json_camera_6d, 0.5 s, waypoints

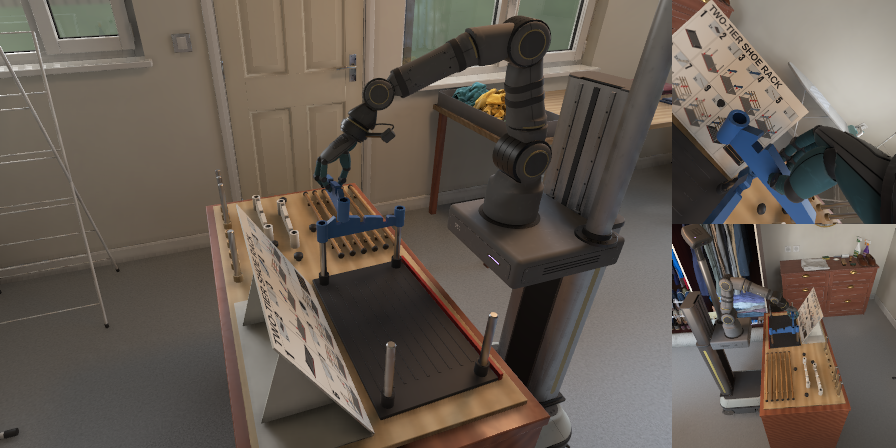R -3 -85 957, 2 86 51, -94 19 -29, 7, tips 14 31 103, 18 51 103, 3 50 101. Base. Camera 704, -2 -86 -51
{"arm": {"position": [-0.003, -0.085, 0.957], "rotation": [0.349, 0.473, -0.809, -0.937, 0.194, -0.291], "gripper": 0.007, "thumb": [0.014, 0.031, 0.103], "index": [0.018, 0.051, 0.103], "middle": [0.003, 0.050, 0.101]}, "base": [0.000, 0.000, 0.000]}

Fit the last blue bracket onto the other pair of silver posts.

{"arm": {"position": [-0.003, -0.085, 0.956], "rotation": [0.349, 0.476, -0.808, -0.937, 0.193, -0.291], "gripper": 0.000, "thumb": [0.014, 0.040, 0.099], "index": [0.018, 0.046, 0.102], "middle": [0.004, 0.046, 0.099]}, "base": [-0.051, 0.105, 0.002]}
